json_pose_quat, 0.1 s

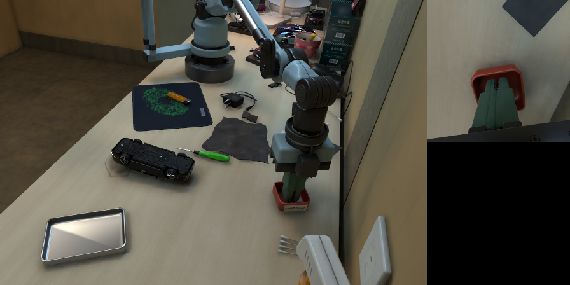R 566 -119 23, -1 0 -100, 37 93 0, 4. Camera 901 -485 484, -70 40 -60, 47 88 4
{"arm": {"position": [0.566, -0.119, 0.023], "rotation": [0.003, -0.188, -0.982, 0.000], "gripper": 0.004}}

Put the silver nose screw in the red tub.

{"arm": {"rotation": [0.000, -0.188, -0.982, 0.003], "gripper": 0.019}}
